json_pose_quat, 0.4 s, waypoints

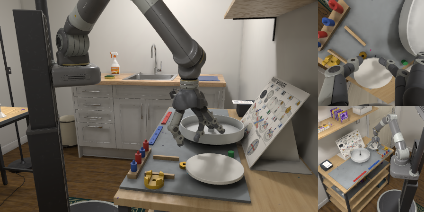R 397 -500 101, 2 1 -100, 99 16 2, 44, tips 0 -35 176, 30 123 159, 0 32 178, -30 123 159. Base. Camera 33 -1181 416, 34 91 -25, 93 -36 -2
{"arm": {"position": [0.397, -0.500, 0.101], "rotation": [0.003, 0.649, 0.760, 0.008], "gripper": 0.044, "thumb": [0.000, -0.035, 0.176], "index": [0.030, 0.123, 0.159], "middle": [0.000, 0.032, 0.178], "ring": [-0.030, 0.123, 0.159]}, "base": [0.000, 0.000, 0.000]}

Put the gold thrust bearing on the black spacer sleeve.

{"arm": {"position": [0.371, -0.522, 0.080], "rotation": [-0.001, 0.474, 0.880, 0.004], "gripper": 0.043, "index": [0.030, 0.125, 0.157], "middle": [0.000, 0.033, 0.178], "ring": [-0.030, 0.125, 0.157]}}
